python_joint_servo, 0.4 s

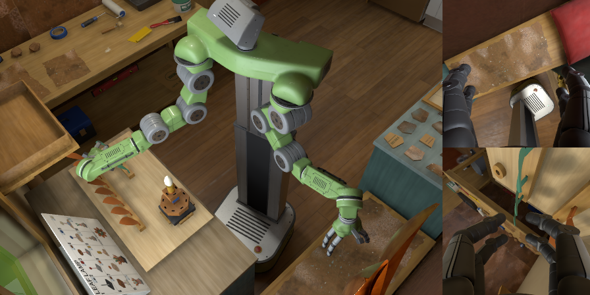R joints 28 13 57 15 -8 -125 9, 387 -580 153, -58 -57 -59, 77 -14 -62, 28, tips 18 -22 147, 18 22 147, -18 22 147, -18 -22 147. L joints 65 -43 87 71 132 131 -153, 237 534 190, 9 19 -98, 77 -64 -5, 126, tips 18 74 147, 18 -74 147, -18 -74 147, -18 74 147. Torso joints 818. Base. Camera 911 535 1540, -48 -37 -80, -55 83 -6
right.servo_j([0.488, 0.233, 0.989, 0.253, -0.136, -2.188, 0.151])
right.gripper.move(0.028)
right.move_thumb(0.018, -0.022, 0.147)
right.move_index(0.018, 0.022, 0.147)
right.move_middle(-0.018, 0.022, 0.147)
right.move_ring(-0.018, -0.022, 0.147)
left.servo_j([1.141, -0.748, 1.522, 1.247, 2.312, 2.287, -2.673])
left.gripper.move(0.126)
left.move_thumb(0.018, 0.074, 0.147)
left.move_index(0.018, -0.074, 0.147)
left.move_middle(-0.018, -0.074, 0.147)
left.move_ring(-0.018, 0.074, 0.147)
torso.move(0.818)
base.move(0.000, 0.000, 0.000)

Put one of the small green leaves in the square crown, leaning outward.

right.servo_j([0.529, 0.347, 0.827, 0.206, -0.230, -2.134, 0.183])
